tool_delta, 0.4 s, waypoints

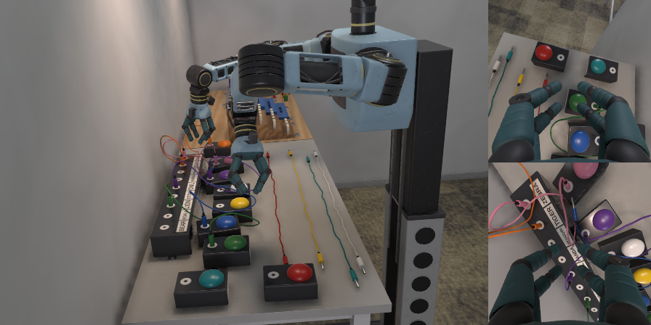R -200 500 1481, -14 99 9, 87 16 -47, 22, tips 19 -19 131, 19 19 131, -19 19 131, -19 -19 131. L -24 495 1028, 0 83 -56, -97 -13 -20, 21, tips 19 19 131, 19 -19 131, -19 -19 131, -19 19 131. Base. Camera 705, -3 38 92, 100 8 0

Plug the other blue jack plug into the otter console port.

R564496531500517482500t500500500i500499500m500500500r500499500 L512437548495544525499t500501500i500500500m500500500r500501499 B500500500
